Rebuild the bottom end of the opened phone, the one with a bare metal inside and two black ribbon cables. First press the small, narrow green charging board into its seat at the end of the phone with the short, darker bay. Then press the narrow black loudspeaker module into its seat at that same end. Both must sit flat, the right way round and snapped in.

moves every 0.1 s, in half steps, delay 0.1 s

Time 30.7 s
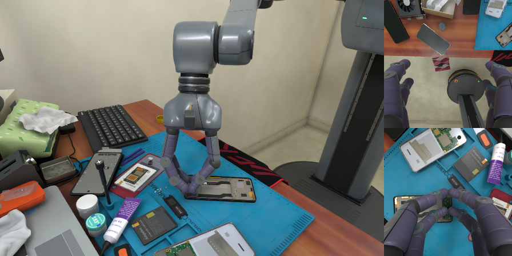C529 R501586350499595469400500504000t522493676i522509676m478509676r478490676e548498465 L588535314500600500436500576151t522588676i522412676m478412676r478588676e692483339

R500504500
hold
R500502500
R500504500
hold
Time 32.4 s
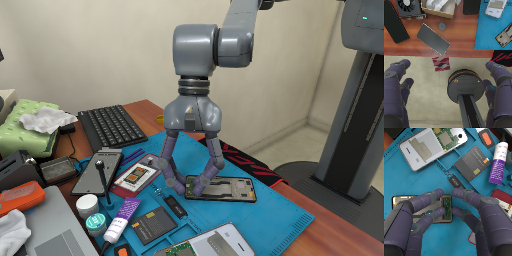C529 R501587350499595469400500503015t522483675i522517676m478518676r478484676e549498465 L588535314500600500436500576151t522588676i522412676m478412676r478588676e693483339

R489492497m500498500
R485498495
R485500495
R489500497
hold
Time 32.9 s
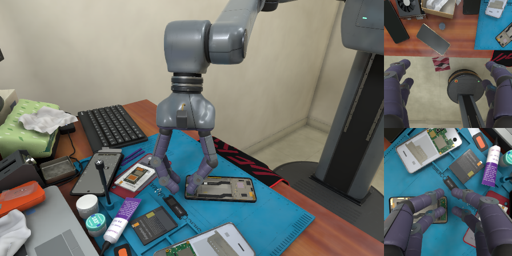C529 R498585349499595469400500503013t522484675i522516676m478517676r478484676e551499462 L588534314500600500436500576151t522588676i522412676m478412676r478588676e692483339

hold
R500498500
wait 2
R500502500
R499506501
R499508501
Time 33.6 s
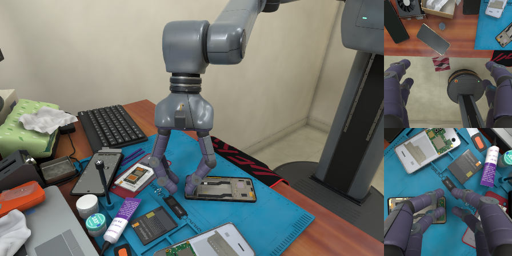C529 R497586349499595469400500503013t522484675i522516676m478517676r478484676e552500461 L588534314500600500436500576151t522588676i522412676m478412676r478588676e692483339

R500506500
R500506500
R500508500m500499500
R500510500
R499512501r500499501
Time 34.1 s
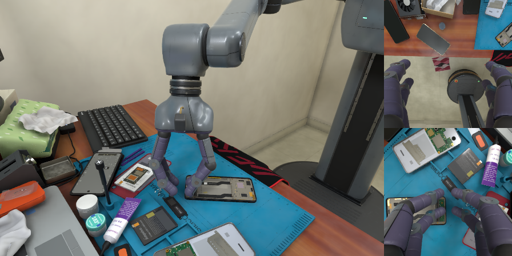C529 R497587349499595469400500503013t522484675i522516676m478516676r478485675e552501460 L588534314500600500436500576151t522588676i522412676m478412676r478588676e692483339

R499514501
R499516501
R499518501r500498502
R497522500
R497524500r500497503e508502488
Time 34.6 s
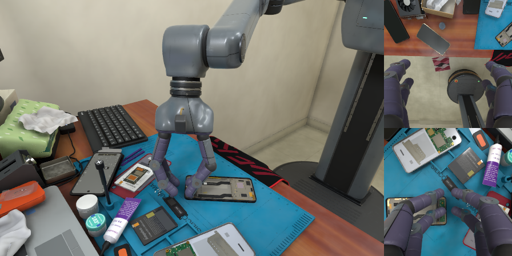C529 R497587349499595469400500503013t522484675i522516676m478516676r478486674e553501460 L588534314500600500436500576151t522588676i522412676m478412676r478588676e693483339

R499504499500500500500e499498499
R497502500r500495504e491502508
R497506500e492506510
hold
R500508500r500496502
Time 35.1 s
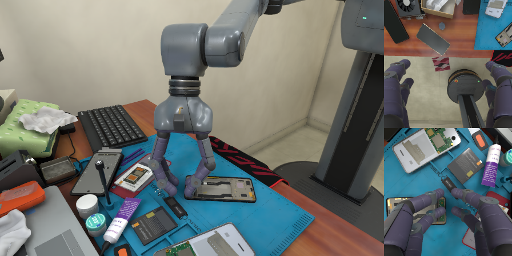C529 R497587349499595469400500503013t522484675i522516676m478516676r478485676e553501459 L588535314500600500436500576151t522588676i522412676m478412676r478588676e692483338

hold
hold
R499502501
R499490501
R501488501r500496501
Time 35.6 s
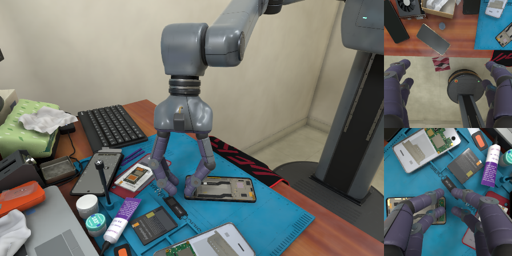C529 R497587349499595469400500503013t522484675i522516676m478516676r478483677e553501460 L588534314500600500436500576151t522588676i522412676m478412676r478588676e693483339

Rr500501499
Rr500503498
hold
Rt500499501i500501501m500502500r500500499
R499494499499508501500t500490501i500510501m500510500r500491500
R497486494496524501500t500483500i500517500m500517500r500483500
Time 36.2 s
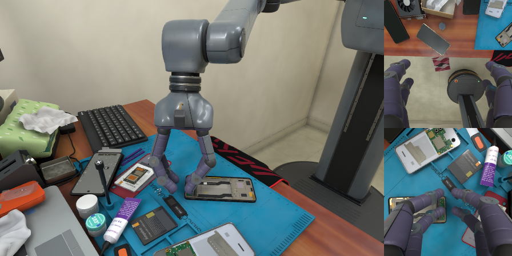C529 R497585349499595469400500503014t522484676i522517676m478516676r478484676e552500461 L588534314500600500436500576151t522588676i522412676m478412676r478588676e693483339

R494484487491542502500m500515500
R490486480487556504500e486478515
R486490472486564505500e500478500
R483494469485566508500e512486484
R486500467487564509500e527496467
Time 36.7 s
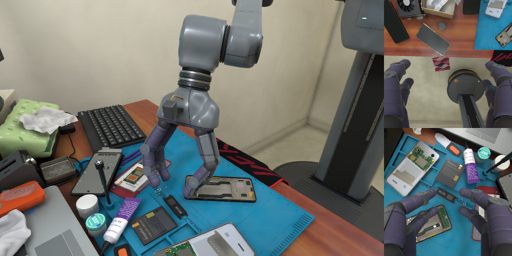C529 R494582345482592465410500544047t522467676i522533676m478533676r478467676e549495464 L588534314500600500436500576151t522588676i522412676m478412676r478588676e692483339

R489506470490558509500
R491510478491548508500
R496510487493530507500
R496504496498512504500
hold
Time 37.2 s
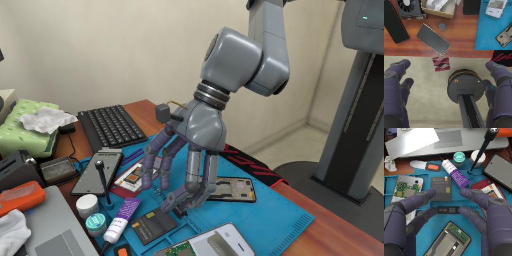C529 R490583338461587470439500579048t522467676i522533676m478533676r478467676e557497455 L588535314500600500436500576151t522588676i522412676m478412676r478588676e692483339

hold
R501500501499500501500
hold
R500500500500500500500
R500500500
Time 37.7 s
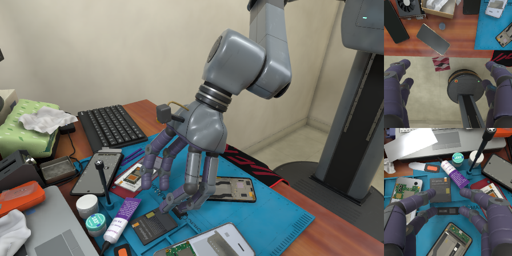C529 R490583338459586471441499581048t522467676i522533676m478533676r478467676e557498455 L588535314500600500436500576151t522588676i522412676m478412676r478588676e693483339

hold
hold
R501504501
R504506502
R504508502
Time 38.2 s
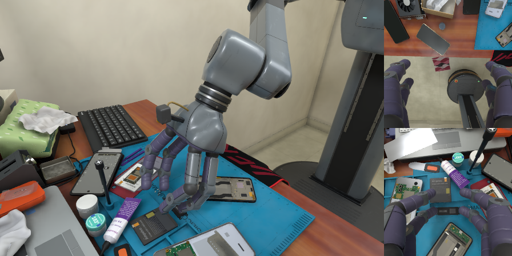C529 R490583338459586471441500581048t522467676i522533676m478533676r478467676e557498455 L588534314500600500436500576151t522588676i522412676m478412676r478588676e693483339

R503506500
R501508501
R500508500
R500508500
R501506499
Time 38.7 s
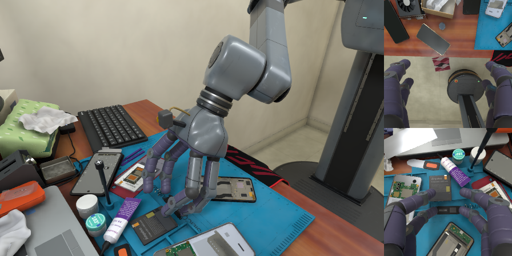C529 R491586338459587471441499581048t522467676i522533676m478533676r478467676e557499455 L588534314500600500436500576151t522588676i522412676m478412676r478588676e692483339

R500504500500502500500
hold
hold
hold
R500502500t500504500i500495500m500495500r500505500
hold
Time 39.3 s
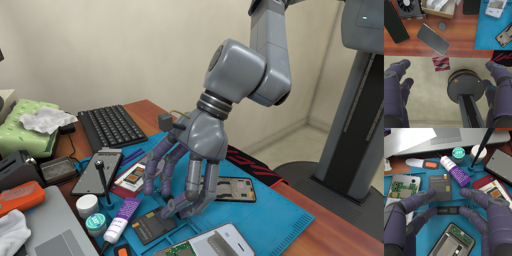C529 R491587338459587471442499581047t522467676i522533676m478533676r478467676e558500454 L588534314500600500436500576151t522588676i522412676m478412676r478588676e692483339

Rt500504500i500495500m500495500r500505500
Ri500496499m500496499r500504499
Rt500509498i500487496m500486496r500514496
Rt500515495i500479493m500477492r500523492
Ri500481494m500476492r500524492
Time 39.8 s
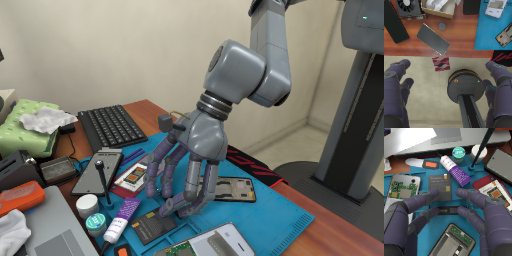C529 R491587338459587471442499581026t522476675i522521674m478529676r478471676e558500454 L588534314500600500436500576151t522588676i522412676m478412676r478588676e692483339

Rt500494503i500510504m500498500r500502500
hold
Rm500497500
Ri500506501m500497499r500503499
Rt500499500
